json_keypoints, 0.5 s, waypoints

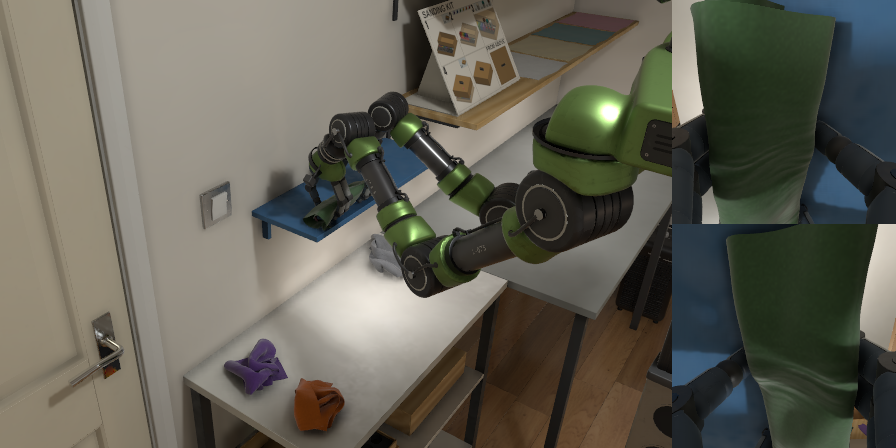R 708 -73 348, 2 9 -100, -100 -6 -2, 33, tips 0 -25 146, 12 25 146, -12 25 147. L 701 30 348, 2 -8 -100, 100 6 2, 32, tips 0 25 146, 12 -25 146, -12 -24 147. Camera -189 1071 1093, 55 -67 -50, -76 -64 1
{"right": {"points": [706.0, -83.3, 467.9, 734.4, -71.5, 348.9, 681.9, -74.6, 347.7], "thumb": [0.0, -25.0, 145.9], "index": [11.5, 24.8, 146.4], "middle": [-11.5, 24.7, 146.7]}, "left": {"points": [698.3, 39.7, 467.8, 727.4, 31.1, 348.8, 675.1, 27.9, 347.8], "thumb": [0.0, 25.0, 145.6], "index": [11.5, -25.1, 146.4], "middle": [-11.5, -23.9, 146.8]}}

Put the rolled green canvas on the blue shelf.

{"right": {"points": [715.3, -83.2, 467.5, 749.2, -71.0, 348.4, 683.4, -74.8, 347.5], "thumb": [0.0, -31.3, 145.9], "index": [11.5, 36.0, 147.1], "middle": [-11.5, 30.5, 146.8]}, "left": {"points": [707.2, 40.3, 466.9, 742.5, 32.1, 348.1, 678.2, 28.1, 346.8], "thumb": [0.0, 31.5, 145.6], "index": [11.5, -32.7, 147.3], "middle": [-11.5, -30.3, 146.8]}}
